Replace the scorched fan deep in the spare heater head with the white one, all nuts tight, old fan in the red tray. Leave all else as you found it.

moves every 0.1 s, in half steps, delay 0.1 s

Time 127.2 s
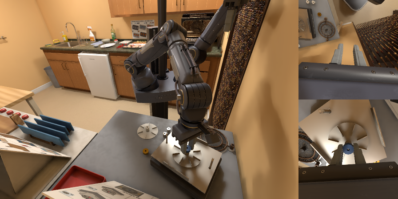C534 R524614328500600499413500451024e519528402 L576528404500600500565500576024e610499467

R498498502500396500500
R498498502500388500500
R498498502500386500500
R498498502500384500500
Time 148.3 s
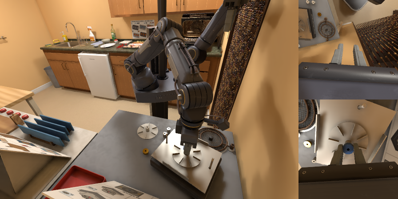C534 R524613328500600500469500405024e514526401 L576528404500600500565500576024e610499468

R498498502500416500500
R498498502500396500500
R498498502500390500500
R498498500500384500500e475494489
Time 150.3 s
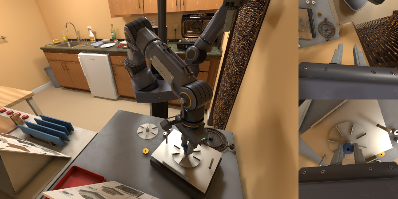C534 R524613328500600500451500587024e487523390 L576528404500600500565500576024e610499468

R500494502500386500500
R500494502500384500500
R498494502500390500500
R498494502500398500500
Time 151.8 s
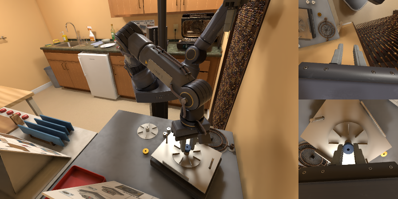C534 R524613328500600500402500481024e478526386 L576528404500600500565500576024e610499468

R496452504500506500500
R487442512500534500500
R476452519500566500500
R465472526500586500500
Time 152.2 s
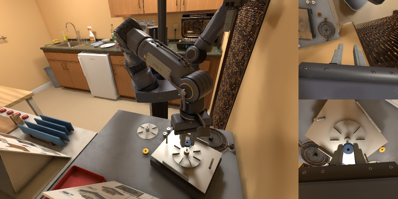C534 R523605329500600500400500491024e478523389 L576528404500600500565500576024e610499468

R457488531500598500500e488460536
R452496534500602500500e490462535
R454496534500604500500e490464535
R453498532500602498500e490468533
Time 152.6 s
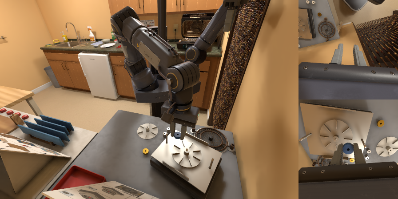C534 R515602335500600499417500556024e475514396 L576528404500600500565500576024e610499467

R453500532500602498500
R454500534502602500500
R454498534502604500500
R455502531500602500500
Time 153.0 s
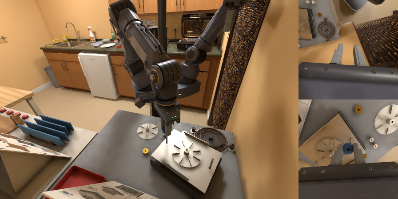C534 R505602341500600500477501597024e473507404 L576528404500600500565500576024e610499467

R455508531500602500500
R457518531502602500500
R463526527502602500500
R469536524500602500500
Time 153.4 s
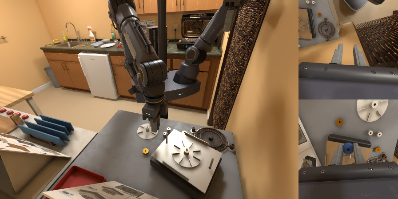C534 R496604348500600500549500587024e472503410 L576528404500600500565500576024e610499467

R472544521500604500500e530500500
R476548517500602500500
R480548514500604500500
R482548514500602500500
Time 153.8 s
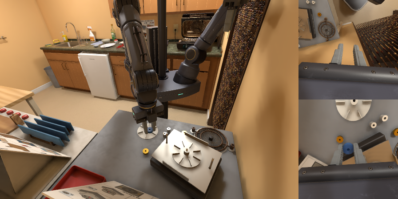C534 R490613352500600500595500530024e477503410 L576528404500600500565500576024e610499467

R484548514500602500500
R485552512500602500500
R489554507500594500500
R493564505500562500500
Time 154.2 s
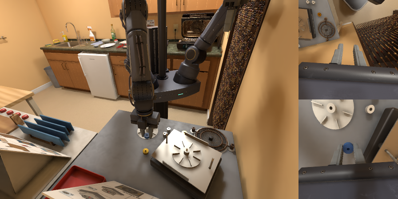C534 R487623354500600500591500458024e485506407 L576528404500600500565500576024e610499467

R496568504
R498552502
R498534502
hold
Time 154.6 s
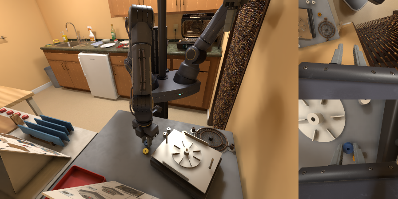C534 R486637355500600501576500435024e489513399 L576528404500600500565500576024e610499467

R500508502
R500508502500500500500
hold
R500508502500500500514
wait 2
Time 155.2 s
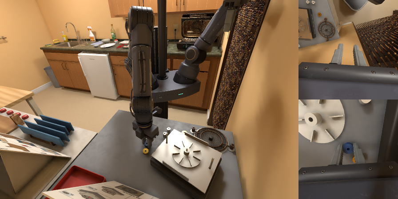C534 R486637355500600500576500435024e489514399 L576528404500600500565500576024e610499467

hold
hold
hold
R498494502500500500490
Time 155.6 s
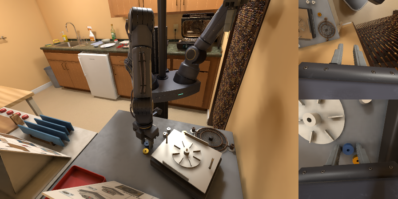C534 R486638355500600500576500435038e489515398 L576528404500600500565500576024e610499467

R498474502
R500448502
R506416497
R513398492
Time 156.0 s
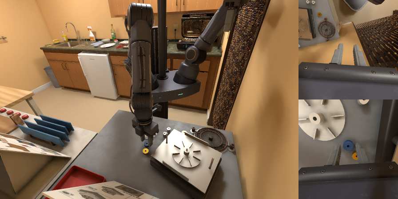C534 R486631355500600500576500435029e488511401 L576528404500600500565500576024e610499467

R524392485
R536398478500500500500
R552410466
R565430456
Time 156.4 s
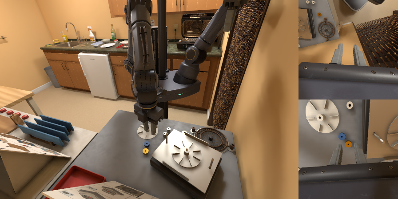C534 R492610350500600500576500435028e488503412 L576528404500600500565500576024e610499467

R580460446
R591482439e558542465
R593496439e562554459
R592498441
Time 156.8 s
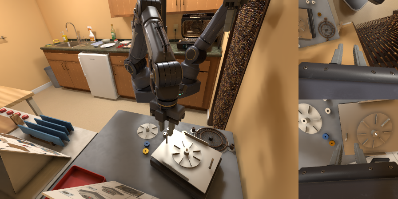C534 R510602338500600500576500435028e496507409 L576528404500600500565500576024e610499467

R573500451
R554500463
R526500481
R509498495
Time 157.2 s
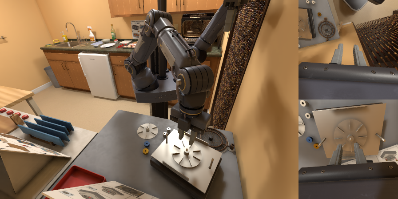C534 R524602329500600500576500435028e505518402 L576528404500600500565500576024e610499467

hold
hold
R498520500
R498542500
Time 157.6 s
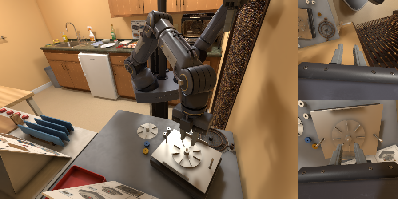C534 R524602329500600500576500435028e505519401 L576528404500600500565500576024e610499467

R498556502
R498556502
R498546502
R498530500
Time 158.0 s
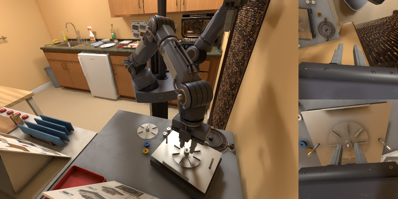C534 R524614329500600500576500435028e507522399 L576528404500600500565500576024e610499467

hold
R498504502
hold
R498498502500500500472
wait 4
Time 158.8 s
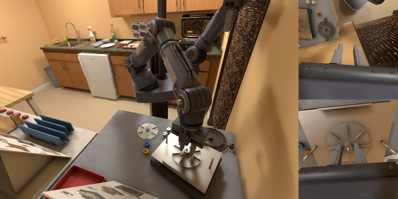C534 R524617328500600500576500435028e507524397 L576528404500600500565500576024e610499467

hold
hold
hold
hold
hold
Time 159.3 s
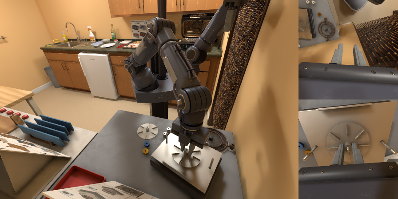C534 R524617328500600500576500435019e507524397 L576528404500600500565500576024e610499467

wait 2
R498478502 L489518489
R498456502 L479538474
R498440502 L471560457
R494436503 L463576444
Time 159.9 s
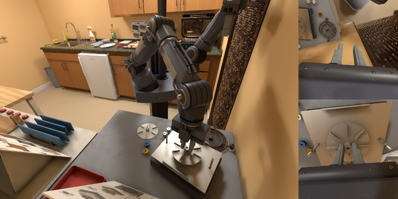C534 R524611329500600500576500435019e507522398 L573533400500600500565499576024e611500464

R468438502 L459582440498500500500
R436448502 L457582441e507532421
R403468501 L457582441e502538417
R391490501 L459582438e496538418
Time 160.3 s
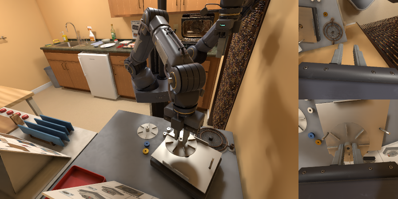C534 R515599329500600500576500435019e502516401 L565551387500600500565499576024e613506450

R387504501 L461582438e489538423
R532496502 L502500500500500500500
hold
R561494505
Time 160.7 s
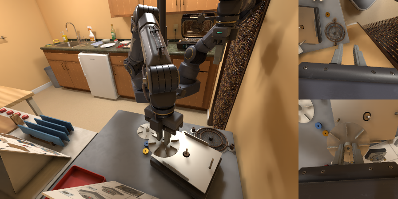C534 R509599328501600500576499435019e494513401 L563554385501600501565499576024e613508444

hold
hold
hold
hold
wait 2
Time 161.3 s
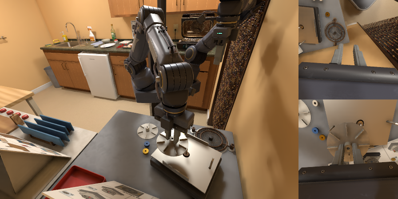C534 R511599328500600500576500435019e498514402 L564554385501600501565499576024e613508444

hold
L500500502e432438556
Le421430564
Le432444556
Le459472531
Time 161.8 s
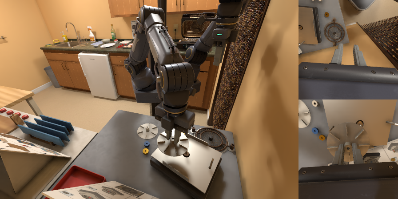C534 R511599328500600500576500435019e498514402 L563554385501600501565499576024e605501450

Le471486513
Le473488511
Le473488511
L500498504e475488511
